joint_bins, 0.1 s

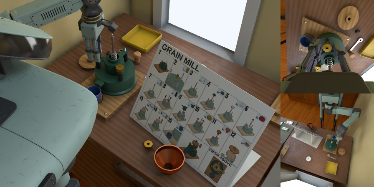R joints -72 104 76 107 72 99 43, 663 128 149, 0 0 -100, 99 16 0, 36. Torso joints 612. Base. Camera -171 -456 1004, 61 30 -73, 43 -90 -1

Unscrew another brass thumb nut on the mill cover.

128 129 128 128 128 128 174 77 128 128 128 128
